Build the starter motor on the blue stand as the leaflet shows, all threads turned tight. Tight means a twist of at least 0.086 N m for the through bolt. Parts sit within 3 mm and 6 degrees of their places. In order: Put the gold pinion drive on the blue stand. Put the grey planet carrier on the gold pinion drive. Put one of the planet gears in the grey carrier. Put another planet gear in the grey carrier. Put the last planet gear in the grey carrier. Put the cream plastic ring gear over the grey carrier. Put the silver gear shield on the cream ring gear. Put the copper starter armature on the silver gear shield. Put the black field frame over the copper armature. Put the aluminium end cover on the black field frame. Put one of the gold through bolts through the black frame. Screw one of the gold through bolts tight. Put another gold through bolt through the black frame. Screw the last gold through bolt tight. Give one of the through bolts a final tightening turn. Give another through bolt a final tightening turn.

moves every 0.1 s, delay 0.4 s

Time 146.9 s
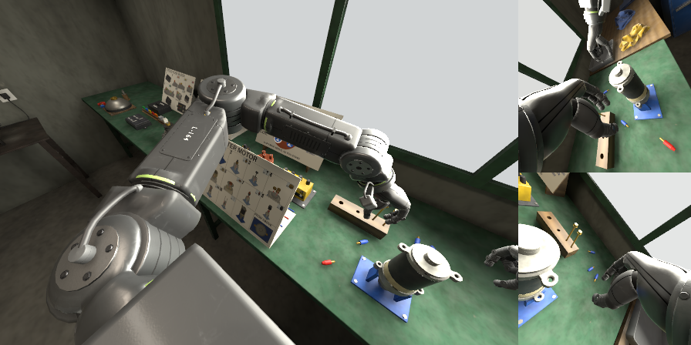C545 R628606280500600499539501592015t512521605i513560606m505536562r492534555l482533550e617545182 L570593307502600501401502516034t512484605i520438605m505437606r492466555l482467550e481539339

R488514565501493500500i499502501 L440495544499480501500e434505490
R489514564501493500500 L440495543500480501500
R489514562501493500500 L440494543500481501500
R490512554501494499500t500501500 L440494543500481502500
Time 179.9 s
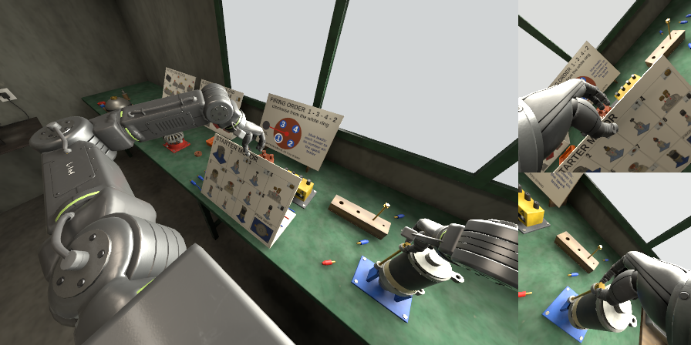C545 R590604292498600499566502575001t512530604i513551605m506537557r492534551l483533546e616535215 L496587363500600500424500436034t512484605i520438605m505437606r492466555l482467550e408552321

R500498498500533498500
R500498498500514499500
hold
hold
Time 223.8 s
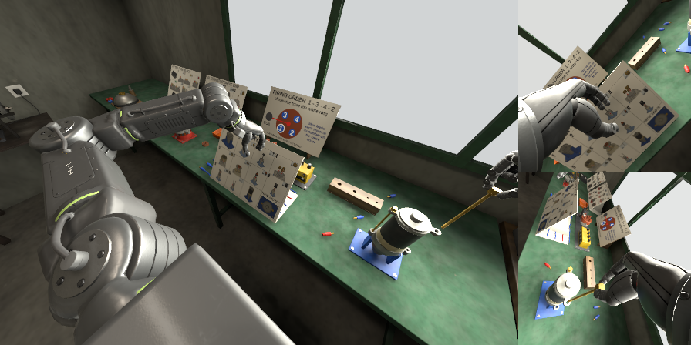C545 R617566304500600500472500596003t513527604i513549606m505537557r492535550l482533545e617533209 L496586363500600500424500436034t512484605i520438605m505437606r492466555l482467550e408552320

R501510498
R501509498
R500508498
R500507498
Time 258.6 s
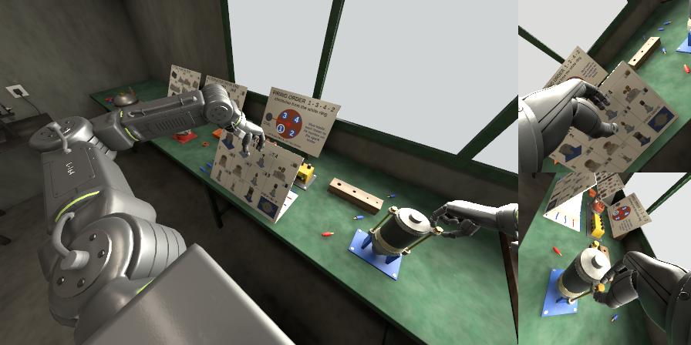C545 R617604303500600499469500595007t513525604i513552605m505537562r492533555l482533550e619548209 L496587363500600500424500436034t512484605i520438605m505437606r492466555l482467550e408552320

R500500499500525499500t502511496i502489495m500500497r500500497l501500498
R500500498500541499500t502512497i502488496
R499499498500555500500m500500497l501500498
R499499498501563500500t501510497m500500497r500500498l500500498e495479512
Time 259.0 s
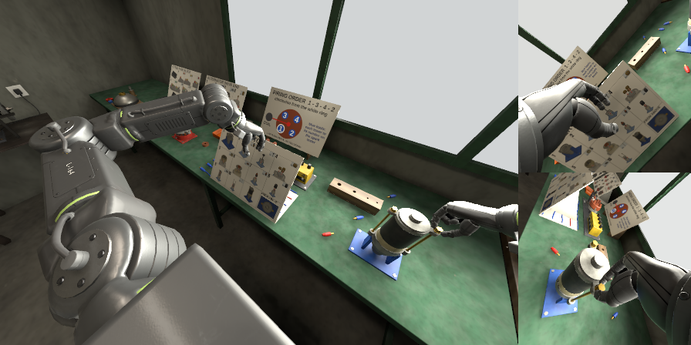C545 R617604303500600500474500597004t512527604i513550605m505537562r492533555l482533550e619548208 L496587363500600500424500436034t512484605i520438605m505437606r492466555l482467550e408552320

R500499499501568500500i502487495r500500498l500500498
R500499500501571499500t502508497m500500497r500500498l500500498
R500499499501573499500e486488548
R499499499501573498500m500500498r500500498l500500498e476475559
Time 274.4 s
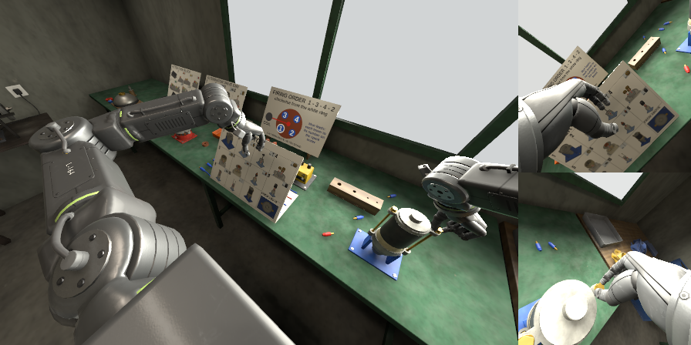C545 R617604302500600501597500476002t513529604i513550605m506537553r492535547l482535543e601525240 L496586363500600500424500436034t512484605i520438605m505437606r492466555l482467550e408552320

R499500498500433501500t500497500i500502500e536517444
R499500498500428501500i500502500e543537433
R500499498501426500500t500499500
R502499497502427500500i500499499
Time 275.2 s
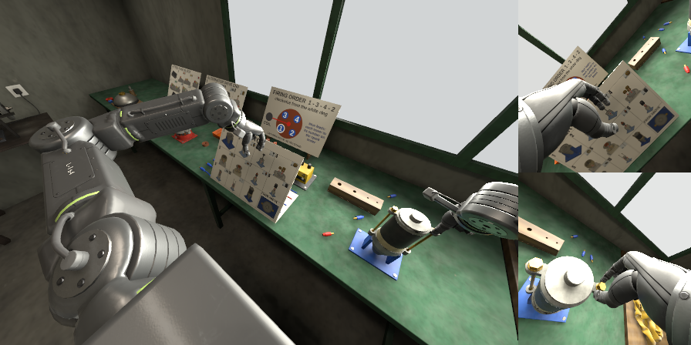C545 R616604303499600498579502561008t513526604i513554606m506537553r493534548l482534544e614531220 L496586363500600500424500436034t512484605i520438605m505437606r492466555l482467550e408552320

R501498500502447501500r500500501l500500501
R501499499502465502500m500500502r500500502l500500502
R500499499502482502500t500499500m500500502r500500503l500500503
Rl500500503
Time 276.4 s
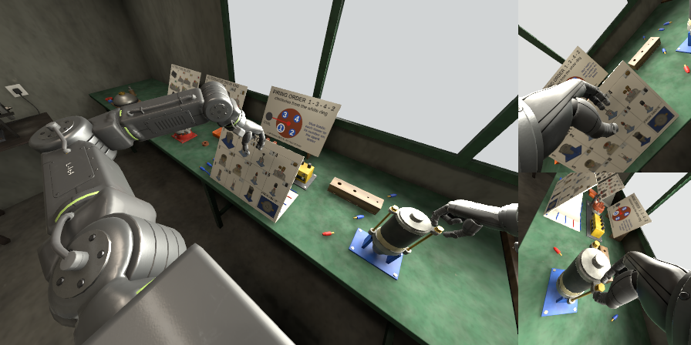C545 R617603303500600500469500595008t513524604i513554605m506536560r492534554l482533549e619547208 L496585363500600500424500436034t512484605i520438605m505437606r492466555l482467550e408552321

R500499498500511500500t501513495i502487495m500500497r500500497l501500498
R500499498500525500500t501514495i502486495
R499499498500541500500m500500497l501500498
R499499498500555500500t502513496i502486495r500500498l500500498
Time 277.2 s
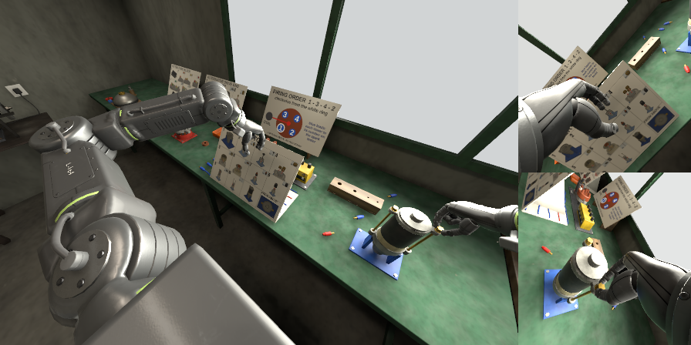C545 R617603302500600499494501600001t512530604i514550606m505537560r492534553l483533548e619543207 L496586363500600500424500436034t512484605i520438605m505437606r492466555l482467550e408552320

R499499499501573498500e478479559
R499499499500573498500e465466568
R500499498499573498500m500500498r500501498l500501498e454461571
R500498498499561499500e455469560
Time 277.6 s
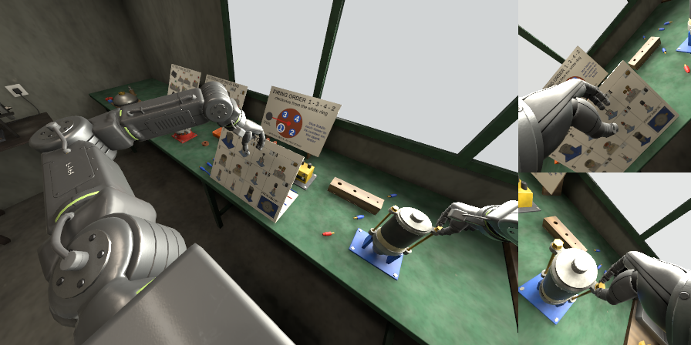C545 R617603302499600499561502579001t512530604i514551606m505537557r492534551l482533546e617537212 L496586363500600500424500436034t512484605i520438605m505437606r492466555l482467550e408552320

R500497498499540499500
Rm500501498r499501499
hold
hold
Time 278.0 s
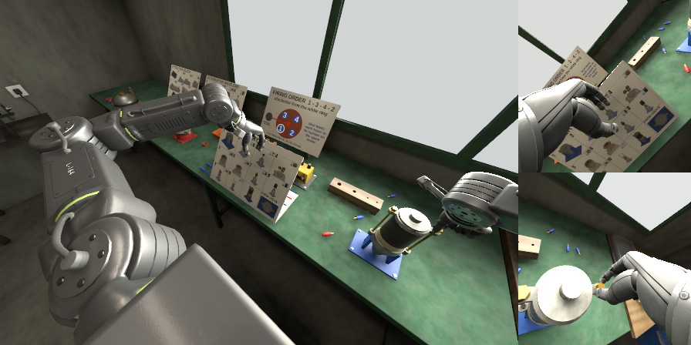C545 R617604303499600501599501511001t513530604i514550606m505537555r492534549l482534544e609529231 L496586363500600500424500435034t512484605i520438605m505437606r492466555l482467550e408552320

hold
R499499498500497499500t502510497i501490496r500501500e498497501
R499499498500490500500t500503499i500496499e499493497
R500499498500470500500t500499500i500501500r500499500
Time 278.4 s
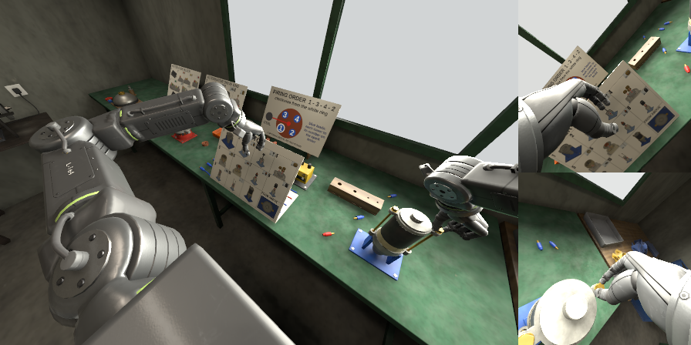C545 R617604302499600500597501477002t513529604i514550606m505538553r491535547l482535543e601525240 L496586363500600500424500436034t512484605i520438605m505437606r492466555l482467550e408552320

R500499498500450501500t500498500i500501500r500499500e522499464
R499500498500435501500t500498500i500501500e538518444
R499500498501429501500t500498500i500502500e545537433
R500499498501427500500t500496500i500503500e539541434
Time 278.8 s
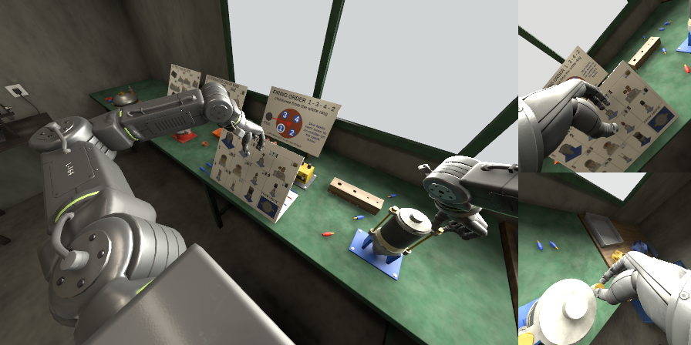C545 R617604302500600500598500480003t513529604i514550606m505538552r491536547l482535543e601524240 L496586363500600500424500436034t512484605i520438605m505437606r492466555l482467550e408552320

R501499498502427500500i500502499
R501498498502429500500m500500501
R500498498502433500500i499500500m500499504r500500502l501498502
R501498499502436500500m500498506r500499505l500499504
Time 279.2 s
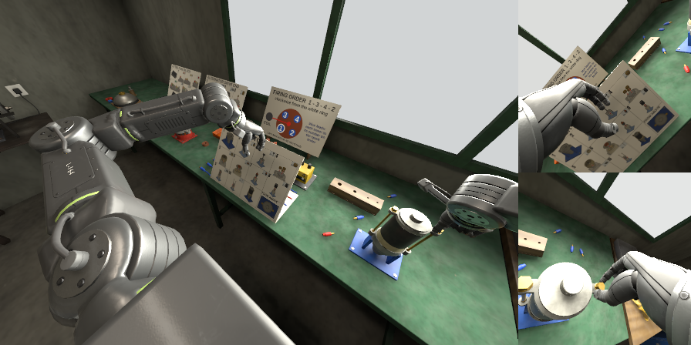C545 R617604303499600499592502539007t513527605i514554606m505538552r491535547l482535543e610527226 L496586363500600500424500436034t512484605i520438605m505437606r492466555l482467550e408552320

R501498500502438500500m500498506e508537490
R502498500502444501500m500500505l500500502
R501499499503461502500m500501504r500500502l500500501
R500499498502479502500m500500502r500500502l500500501
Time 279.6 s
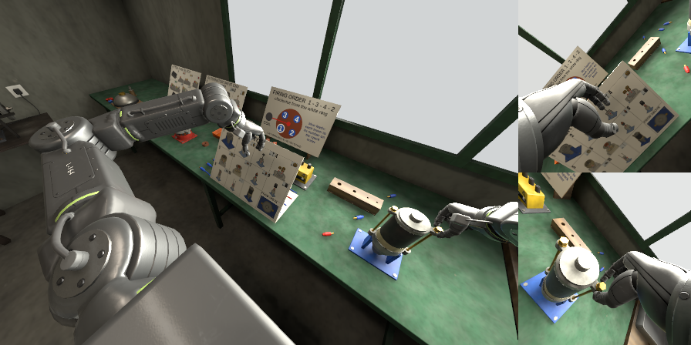C545 R616604302499600497536503593011t513524604i513556605m505538553r491535548l482534543e617535210 L496586363500600500424500436034t512484605i520438605m505437606r492466555l482467550e408552321

Ri500500499m500500502l500500501
R499499499r500500502l500500501
Rl501500501
Ri500501500l501500501
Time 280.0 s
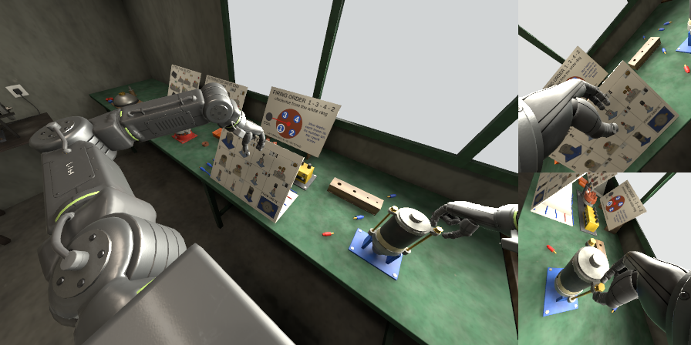C545 R617604303501600498480502598010t513523604i513555606m505536560r491534552l482533547e619546208 L496586363500600500424500436034t512484605i520438605m505437606r492466555l482467550e408552321

hold
Rl500500501
hold
R499500499
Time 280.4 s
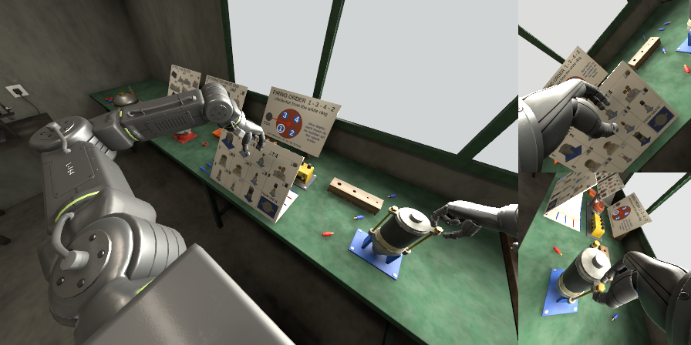C545 R617604302500600500469500595009t513523604i513554605m505536562r492534555l482533548e620547208 L496586363500600500424500436034t512484605i520438605m505437606r492466555l482467550e408552320

Ri499501501
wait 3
Rt499501500i500499500l500499501
R500500499500501500500t500505500i501495500
R500500499500502500500i501494500
R500500499500504500500t500505500i501494500
R500500498500507500500t500505500i500499500
R500500498500512499500t500504499i501494498
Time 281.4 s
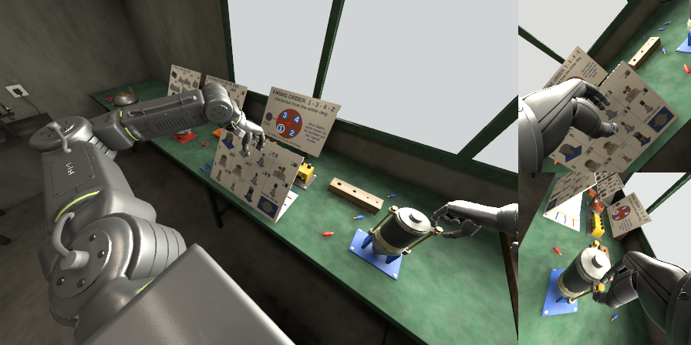C545 R617604303500600500469500595009t513524604i513554606m505536562r492534555l482533549e619547208 L496586363500600500424500436034t512484605i520438605m505437606r492466555l482467550e408552321

R500500498500527499500t501509497i502489496m500500498r500500498l501501498
R499500499500543500500t501512495i502484494m500500497
R499499498500556500500r500500497
R499499498501564500500m500500497l501500498
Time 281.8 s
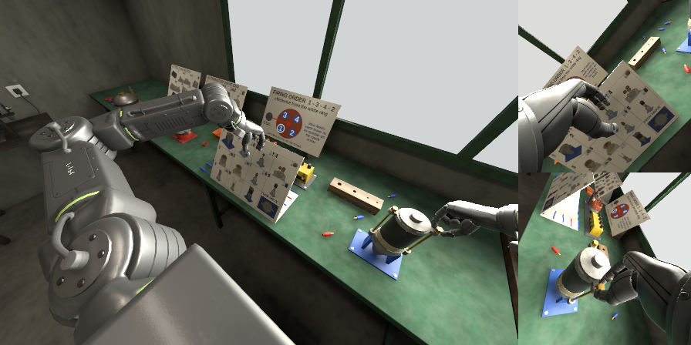C545 R617604303500600499473500596003t513528605i513551606m505536562r492534555l482532550e619547208 L496586363500600500424500436034t512484605i520438605m505437606r492466555l482467550e408552320

R500499499501568499500t502511496r500500498
R500498499502571498500m500500497r500500498l500500498
R500498499501572498500r500500498l500500498e487490546
R500499498501573498500e476476559
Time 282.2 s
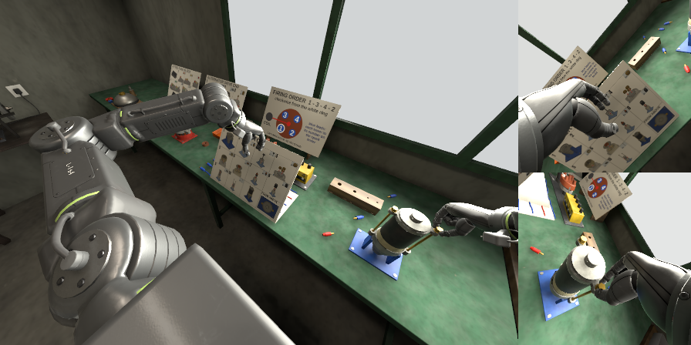C545 R617604302500600498511502599001t512529604i513550606m505537560r492534553l482533548e619541207 L496586363500600500424500436034t512484605i520438605m505437606r492466555l482467550e408552320

R499499498500573499500m500500498r500500498l500500498e464464568
R499499498499573499500e453461571
R499498498499559498500e457471558
R499497498499538498500m500500498r500501499l500501499
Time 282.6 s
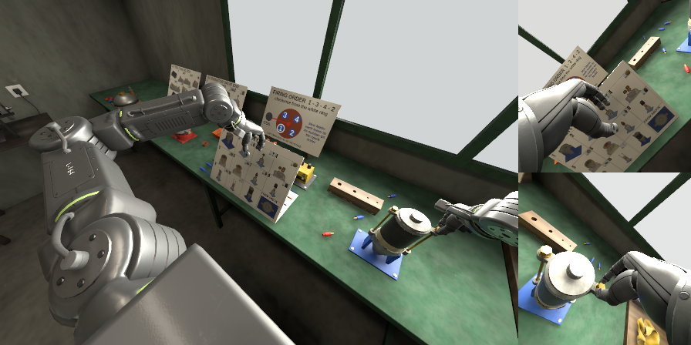C545 R617604302499600499577501564001t513530604i513550606m505537557r492534551l482533546e617538216 L496586363500600500424500436034t512484605i520438605m505437606r492466555l482467550e408552320

hold
hold
hold
Rm500501499r500501499l500501499
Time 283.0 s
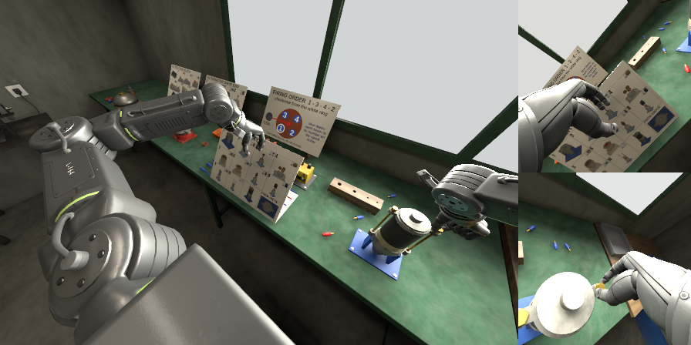C545 R617604302499600500600501491001t513529604i513550606m506537555r492533549l482533544e605527236 L496586363500600500424500436034t512484605i520438605m505437606r492466555l482467550e408552320

R499499498500499500500t501508498i502490497
R499499498500496500500t500502499i500497499m499500500r499500500l501500500e498496500
R499499498500488500500t500499500i500501500m500499501r500499501l500499501e499492496
R500499498500468501500t500498500i500501500
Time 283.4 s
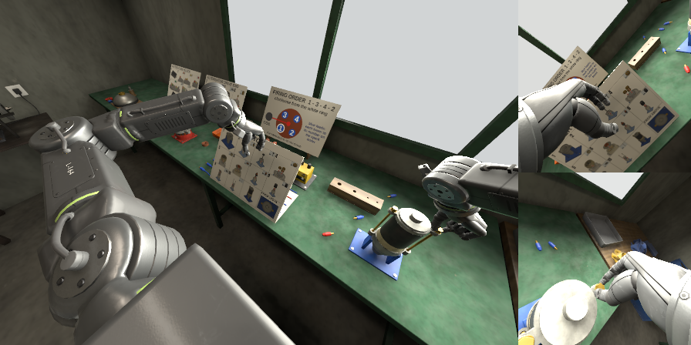C545 R617604302500600500597500476002t513529604i513549606m506537553r492534548l482534543e601525240 L496586363500600500424500436034t512484605i520438605m505437606r492466555l482467550e408552320

R500499498500449501500t500497500i500501499e521496463
R499500498500434501500t500497500i500502499e536514445
R499500498500428501500t500497500i499503499e543535434
R500499498501426500500t500499500e540544432
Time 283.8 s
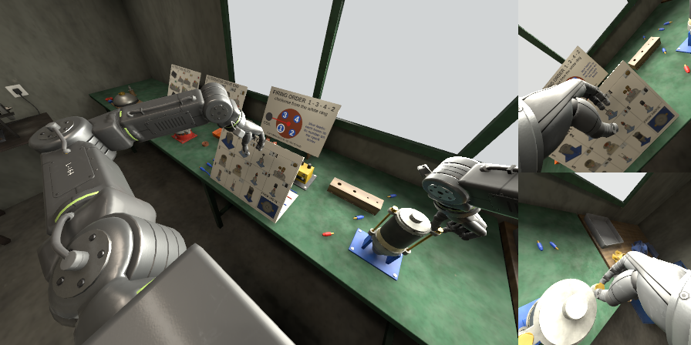C545 R617604302500600500598500480003t513528604i513551606m505537553r491535548l482534543e601524240 L496586363500600500424500436034t512484605i520438605m505437606r492466555l482467550e408552320

R501499498501427500500
R502498497502430500500i500501500m500500501r500500501l500500501
R501499498502434500500t500499500m500500504r500500503l501499503
R501498499502437500500m500500503
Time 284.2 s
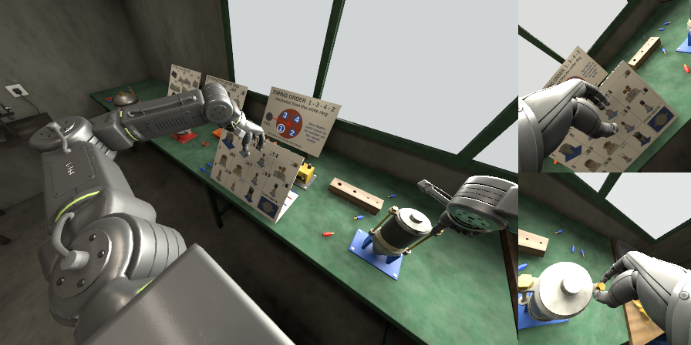C545 R617604303499600499591501541008t513525604i513554605m506537554r492534549l481534544e610527226 L496586363500600500424500436034t512484605i520438605m505437606r492466555l482467550e408552320

R502498500502439500500i500499500e508539491
R502498500502446501500m500500502r500500502l500500501
R501499499502463502500l500500501
R500499498502480502500r500500502l500500501
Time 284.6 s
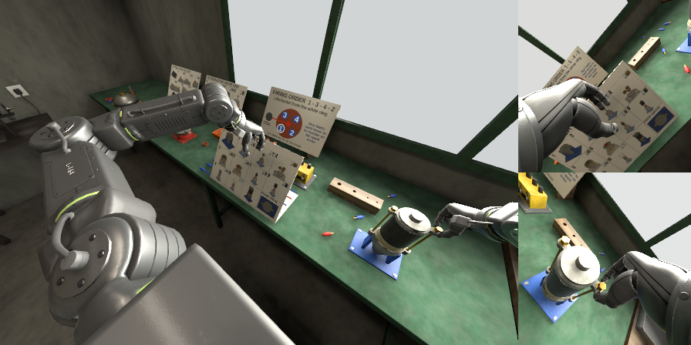C545 R616605302500600497534503594009t513525604i513556605m506537555r492534550l481534545e617536210 L496586363500600500424500436034t512484605i520438605m505437606r492466555l482467550e408552321

R499499499m500500502r500500502l500500501
Rl500500501
Rr500500502l500500501
Ri500501501m500500502l500500501
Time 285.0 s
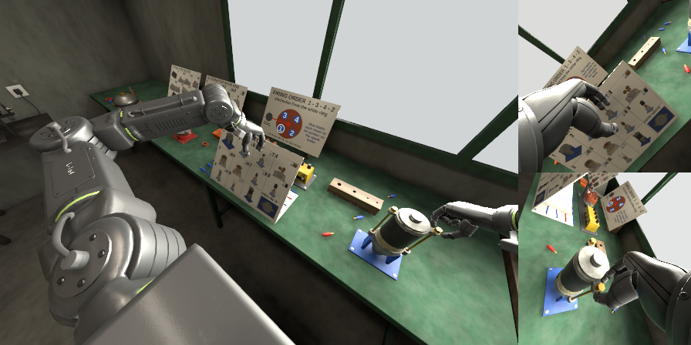C545 R617605303501600499475502597009t513524604i513555605m506536558r492534552l482533547e619547208 L496587363500600500424500436034t512484605i520438605m505437606r492466555l482467550e408552320

Rt500500501i500500501m499500503l500500502
R499500499500501500500t500503501i501497501
Rt500504500i501495500
R499500499500502500500t500505500i501494500
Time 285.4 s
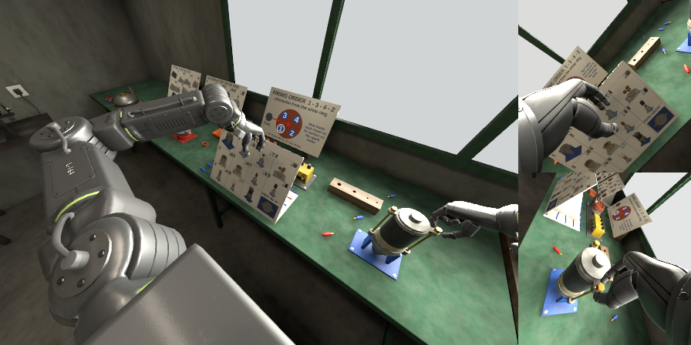C545 R617604303500600500469500595009t513524604i513554605m506536560r492534555l482533548e619548208 L496587363500600500424500436034t512484605i520438605m505437606r492466555l482467550e408552320

R500499499500503500500t500505500i500498500
R500499498500506500500t500501500i500497499
R500500498500510500500t501506498i501492497m500500499r500500499l501500499
R500500499500524500500t501511496i502487495m501500497r500500497l501500498
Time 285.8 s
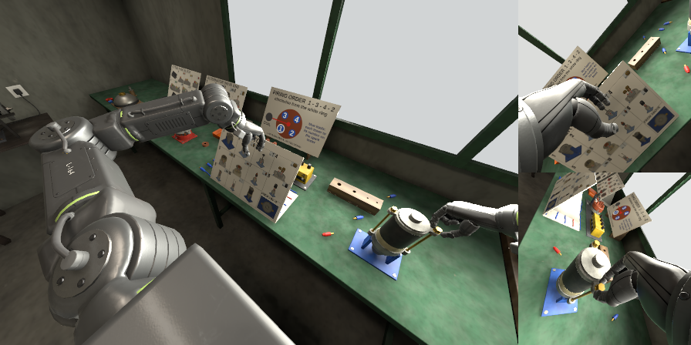C545 R617605303500600500469500595004t513527605i513551606m505536562r492534555l482533550e619548208 L496587363500600500424500436034t512484605i520438605m505437606r492466555l482467550e408552320

R500500499500540500500t501509497i502489496
R499499498500555500500t501507498i501491497m500500497l501500498
R499499498501563499500t501508498i501490497m500500497r500500498l500500498
R500499499501568499500t502510497i502487496r500500498
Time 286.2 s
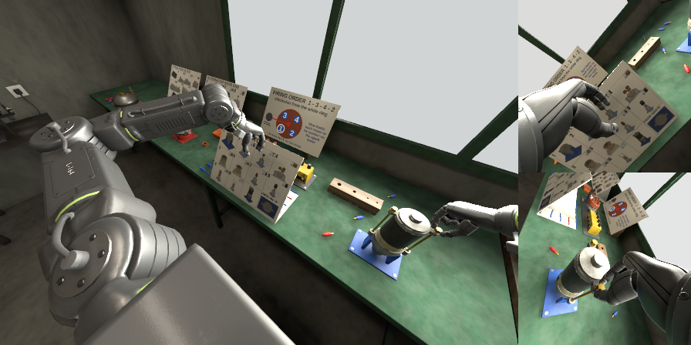C545 R617605303500600499477500597002t513528605i513550606m505536562r492534555l482533550e619548208 L496587363500600500424500436034t512484605i520438605m505437606r492466555l482467550e408552320

R501499499502570499500i502485494m500500497r500500498l500500498e492490533
R500499499501572499500t502510496i502484494r500500498e487489546
R499499499501573499500i502485494m500500497r500500498l500501498e478477557
R499499498500573499500t501511496r500500498e466466567
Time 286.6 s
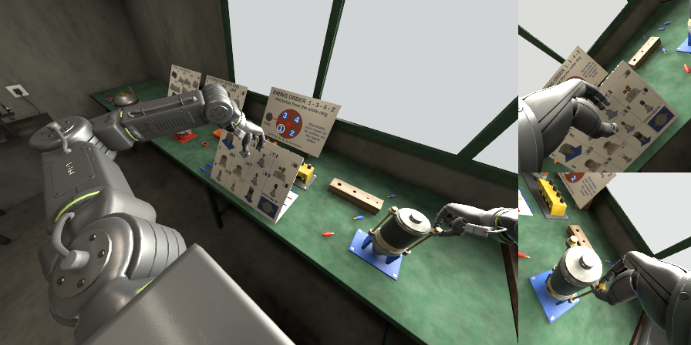C545 R617605302499600498534502594002t512529604i513551606m505536558r492534552l483533547e619541208 L496587363500600500424500436034t512484605i520438605m505437606r492466555l482467550e408552320

R499499498499573498500m500500498l500501498e455461572
R499498498499563498500e455468563
R499497498499542498500i502486495m500501499r499501499
R499498498499521499500
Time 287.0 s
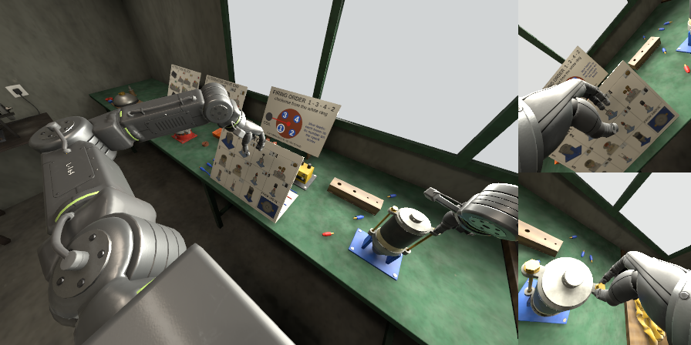C545 R617604303498600500591502542002t513529604i513549605m505537555r492534550l482534545e615537220 L496586363500600500424500436034t512484605i520438605m505437606r492466555l482467550e408552320

hold
Rt502510497i502488496m500501499r500501499l500501499
hold
Rt502509498i502490497
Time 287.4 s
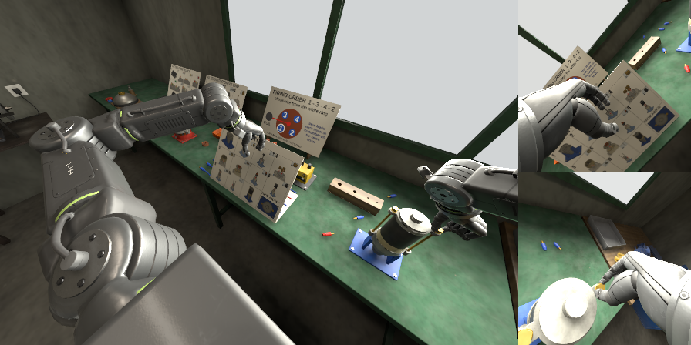C545 R617604302500600501598500480002t512529604i513550605m506537554r492534548l482534544e603526238 L496586363500600500424500436034t512484605i520438605m505437606r492466555l482467550e408552320

R498499498500497500500t500503499i500496499e497496501
R499500498500491500500t500499500i500500499m500499501r500499501l500499501e498493498
R499500498500474500500t500498500i500501500
R500500498500457501500t500497500i500501499
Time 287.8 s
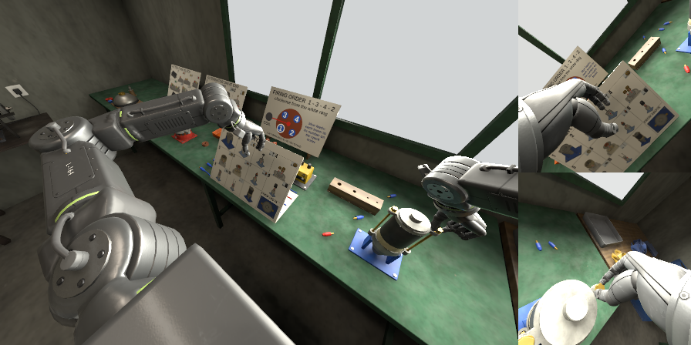C545 R617604303500600500597500476003t513529604i513549606m506538553r492535547l482535543e602526240 L496586363500600500424500436034t512484605i520438605m505437606r492466555l482467550e408552320

R499500498500442501500t500496500i500501500e531510453
R500500498500436501500i499502499e540529441
R500500498501434500500e540538436
R501499498501436500500e531536442
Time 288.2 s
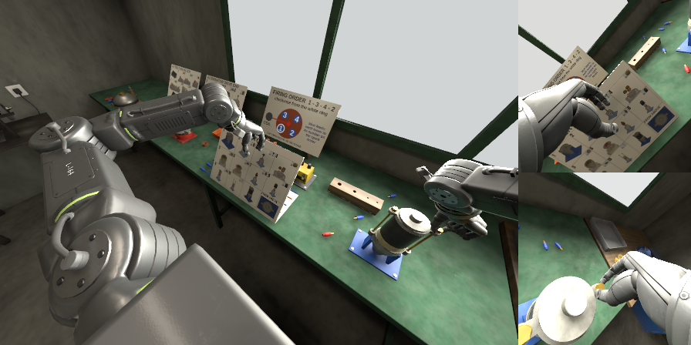C545 R617604303500600500600500491004t513528604i513552606m506537553r492534548l482534544e602524239 L496586363500600500424500436034t512484605i520438605m505437606r492466555l482467550e408552320

R501498498502452499500
R501498498502472500500i500501500m500500503r500500503l500500501
Rm500500504r500499503l500500503
Rr500499503l500499502
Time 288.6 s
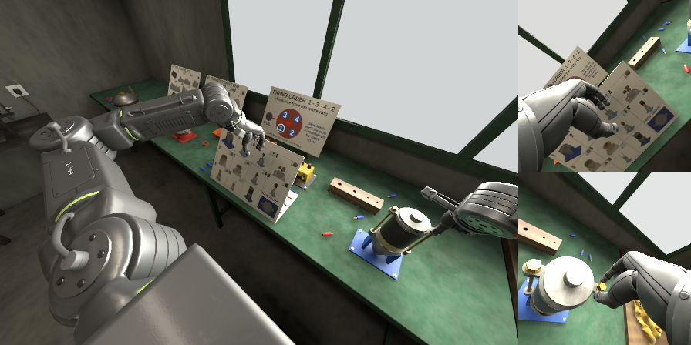C545 R616605303499600499582501557009t512525604i513554605m506537553r492534548l482534544e612529223 L496586363500600500423500436034t512484605i520438605m505437606r492466555l482467550e408552320

Rt500499500m500500506r500500504l501498503
R500500499500500500500l501499503
Rt500503500i500496500m500500505r500501504l501500504
hold
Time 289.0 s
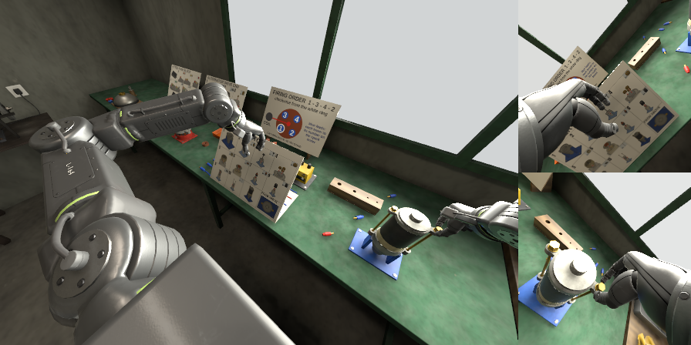C545 R617604303500600500559500581009t513524604i513555605m506537556r492534551l481534545e617535213 L496586363500600500424500436034t512484605i520438605m505437606r492466555l482467550e408552321

Ri500496500r500500501
Rt500503500i500496500
Ri501496500
R500499498t500503501i500501500
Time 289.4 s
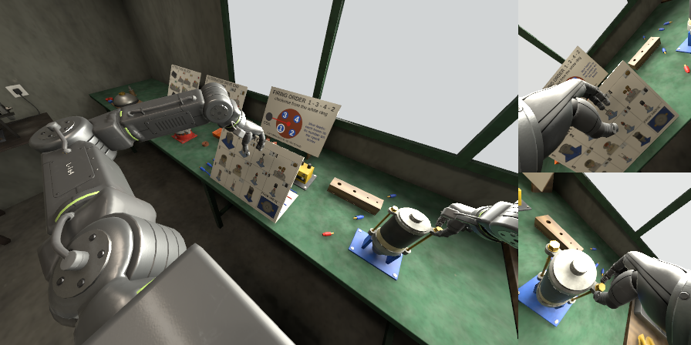C545 R617604303500600500558500581008t513525604i513554605m506537562r492534555l482533549e617535213 L496586363500600500424500436034t512484605i520438605m505437606r492466555l482467550e408552320

Rt500502500i500496499m500500499
Rt501509497i502489496m500500498r500500498l500500498
Rt501515494i503482493m500500497
Rt502517493i504481492r500500497
R500499499500503500500i504481492m500500497l501500498
R500499499500511500500t502517493r500500498
R499499500500518500500t505517493i495483492m500500497r500500498l501500498
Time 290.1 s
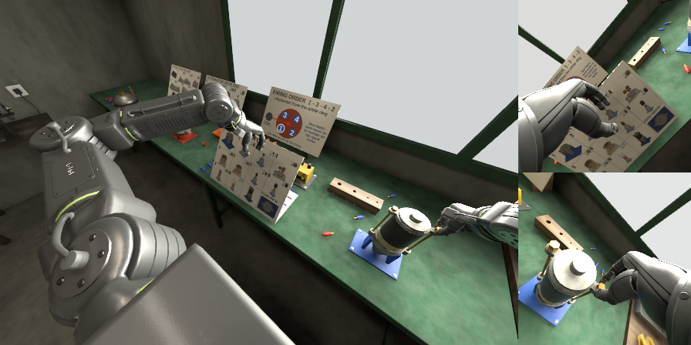C545 R617604303500600500559500581002t513529604i513551605m506537562r492534555l482533550e617535213 L496586363500600500424500436034t512484605i520438605m505437606r492466555l482467550e408552320

R500499499500523500500t508517493r500500498l500500498
R500499499500524500500
R500499498501525500500t511517493m500500497r500500498l500500498
R500499498500525499500e493495520
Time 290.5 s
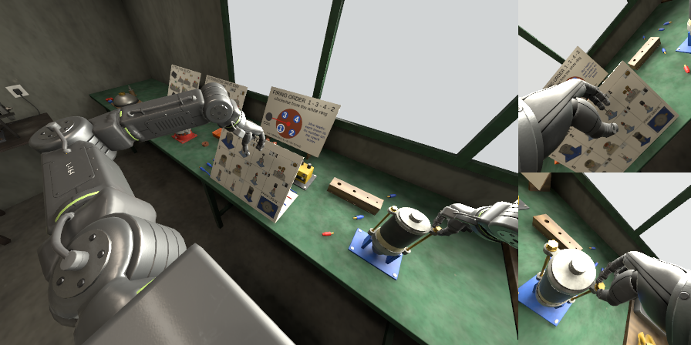C545 R617604303500600500560500580000t510530603i521547605m506537559r492534552l483533548e616535213 L496586363500600500424500436034t512484605i520438605m505437606r492466555l482467550e408552321

R500499498500525499500
R499499499500525499500t512517493i497482491m500501498r500501498l500501499
R499499499500525500500e489492524
R499499498500521500500
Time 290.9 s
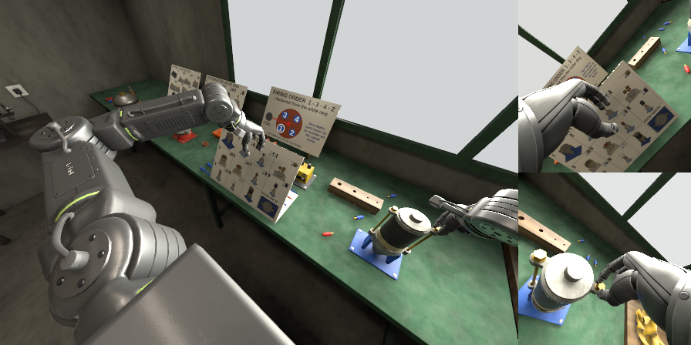C545 R617604303499600500579501561000t509531603i520547605m506537556r492534550l482533545e616535218 L496586363500600500424500436034t512484605i520438605m505437606r492466555l482467550e408552320

R499499497500514500500i502483493r499501499l500501499e491490515
hold
Rt501517493
R499499499
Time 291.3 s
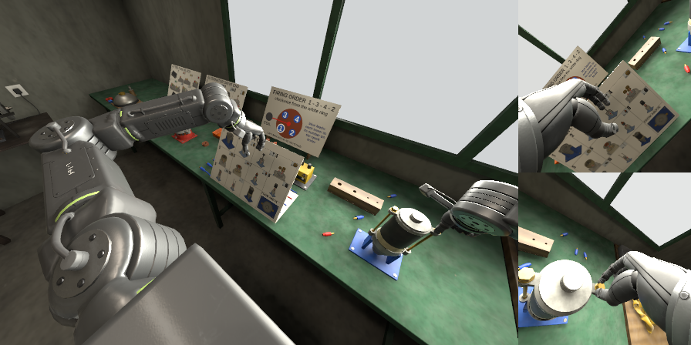C545 R617605302500600500593500536002t514529604i514549605m506538553r492534548l482534544e613534224 L496586363500600500424500436034t512484605i520438605m505437606r492466555l482467550e408552320

Rt499515494r500501500
Rt499513495i502485494
Rt500505498i501494498
Rt501500500i500501500r500499500
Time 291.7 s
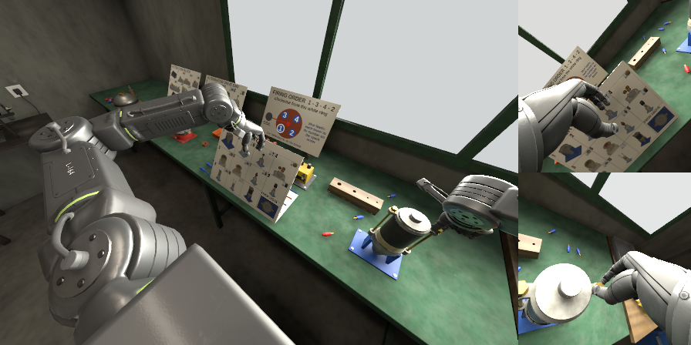C545 R617605302500600500597500524001t519531603i513550605m506538553r491535547l482535543e611531227 L496586363500600500424500436034t512484605i520438605m505437606r492466555l482467550e408552320

Rt501499500i500501500
Rt500498500i500501500
Rt500497500i500501500
Rt500496500i500502500
Rt500496500i500502499
hold
Rt501497500
R500499499500499500500
R500499499500493500500
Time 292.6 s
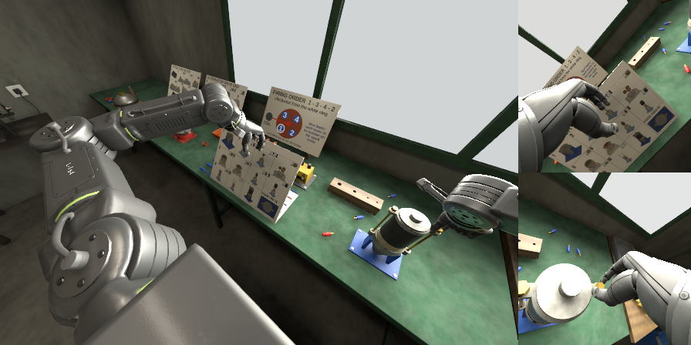C545 R617604302500600500597500525006t519528603i513554606m506538553r492535547l482535543e611531228 L496586363500600500424500436034t512484605i520438605m505437606r492466555l482467550e408552320

R499499500500484500500t501497501
R499500500500469500500
R499500499500455500500
R500500498500445500500e516513459
R500499498500441501500t502500500
